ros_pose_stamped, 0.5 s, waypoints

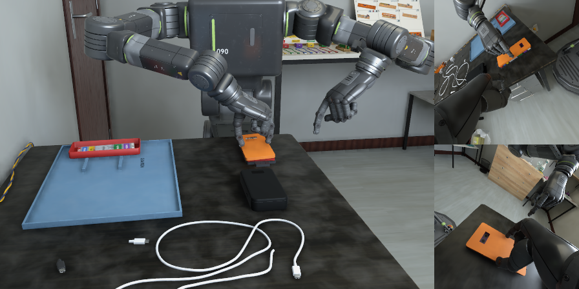R 449 57 783, -14 5 -99, -16 98 7, 33, tips 15 14 125, 15 79 125, 7 45 64, -10 43 57, -22 41 51. L 464 265 823, -3 11 -99, -29 95 11, 0, tips 33 -77 94, 28 -109 121, 6 -41 64, -10 -37 59, -22 -37 55. Base. Camera 1502 32 1161, -94 -6 -35, -6 100 -1
right_pose: {position: {x: 0.4494, y: 0.0566, z: 0.7827}, orientation: {x: 0.083, y: -0.994, z: -0.028, w: 0.066}}
right_gripper: {position: 0.0332}
right_thumb: {thumb_x: 0.0153, thumb_y: 0.0138, thumb_z: 0.1246}
right_index: {index_x: 0.0148, index_y: 0.0794, index_z: 0.1253}
right_middle: {middle_x: 0.0065, middle_y: 0.0447, middle_z: 0.0637}
right_ring: {ring_x: -0.0097, ring_y: 0.0430, ring_z: 0.0568}
right_little: {little_x: -0.0221, little_y: 0.0412, little_z: 0.0511}
left_pose: {position: {x: 0.4641, y: 0.2651, z: 0.8226}, orientation: {x: 0.149, y: -0.987, z: -0.057, w: 0.004}}
left_gripper: {position: 0.0000}
left_thumb: {thumb_x: 0.0332, thumb_y: -0.0774, thumb_z: 0.0945}
left_index: {index_x: 0.0284, index_y: -0.1094, index_z: 0.1213}
left_middle: {middle_x: 0.0056, middle_y: -0.0405, middle_z: 0.0642}
left_ring: {ring_x: -0.0098, ring_y: -0.0372, ring_z: 0.0589}
left_little: {little_x: -0.0221, little_y: -0.0375, little_z: 0.0546}
base: {forward: 0.0000, left: 0.0000, turn_left: 0.000}

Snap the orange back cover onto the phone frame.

right_pose: {position: {x: 0.4492, y: 0.0602, z: 0.7784}, orientation: {x: 0.083, y: -0.994, z: -0.024, w: 0.062}}
right_gripper: {position: 0.0181}
right_thumb: {thumb_x: 0.0162, thumb_y: 0.0318, thumb_z: 0.1220}
right_index: {index_x: 0.0167, index_y: 0.0625, index_z: 0.1228}
right_middle: {middle_x: 0.0065, middle_y: 0.0447, middle_z: 0.0640}
right_ring: {ring_x: -0.0098, ring_y: 0.0430, ring_z: 0.0571}
right_little: {little_x: -0.0218, little_y: 0.0411, little_z: 0.0513}
left_pose: {position: {x: 0.4639, y: 0.2649, z: 0.8220}, orientation: {x: 0.149, y: -0.987, z: -0.057, w: 0.005}}
left_thumb: {thumb_x: 0.0333, thumb_y: -0.0776, thumb_z: 0.0944}
left_index: {index_x: 0.0283, index_y: -0.1095, index_z: 0.1213}
left_middle: {middle_x: 0.0057, middle_y: -0.0403, middle_z: 0.0647}
left_ring: {ring_x: -0.0097, ring_y: -0.0372, ring_z: 0.0595}
left_little: {little_x: -0.0216, little_y: -0.0375, little_z: 0.0546}
